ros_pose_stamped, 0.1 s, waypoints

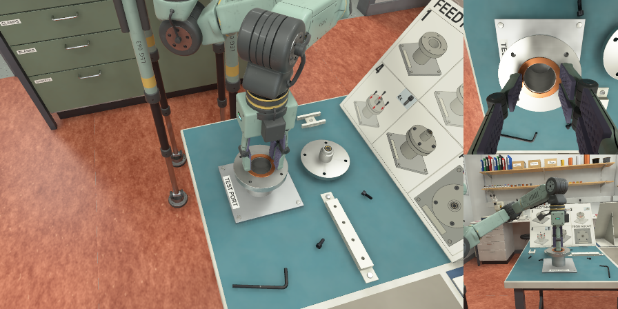R 670 93 97, 0 0 -100, -7 100 0, 45. Base. Camera 1042 -27 591, -62 11 -78, 19 98 -2
pose: {position: {x: 0.6704, y: 0.0929, z: 0.0967}, orientation: {x: 0.036, y: -0.999, z: -0.001, w: 0.001}}
gripper: {position: 0.0447}
base: {forward: 0.0000, left: 0.0000, turn_left: 0.000}

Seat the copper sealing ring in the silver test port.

pose: {position: {x: 0.6704, y: 0.0929, z: 0.0937}, orientation: {x: 0.032, y: -0.999, z: -0.001, w: 0.001}}
base: {forward: -0.0001, left: -0.0002, turn_left: 0.000}
